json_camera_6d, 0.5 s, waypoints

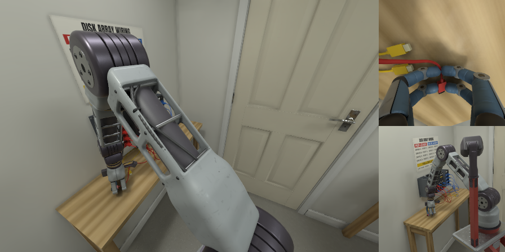R -338 300 655, -9 88 46, 49 44 -75, 0, tips 18 -9 130, 18 7 130, -18 13 130, -18 -15 130. Base. Camera 1414, 0 -86 -51
{"arm": {"position": [-0.338, 0.300, 0.655], "rotation": [0.866, -0.163, 0.473, 0.492, 0.443, -0.749], "gripper": 0.000, "thumb": [0.018, -0.009, 0.130], "index": [0.018, 0.007, 0.130], "middle": [-0.018, 0.013, 0.130], "ring": [-0.018, -0.015, 0.130]}, "base": [0.000, 0.000, 0.000]}

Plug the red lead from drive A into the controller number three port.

{"arm": {"position": [-0.338, 0.276, 0.641], "rotation": [0.866, -0.163, 0.473, 0.493, 0.445, -0.748], "gripper": 0.000, "thumb": [0.018, -0.004, 0.127], "index": [0.018, -0.001, 0.125], "middle": [-0.018, 0.005, 0.126], "ring": [-0.018, -0.006, 0.126]}, "base": [0.000, 0.000, 0.000]}
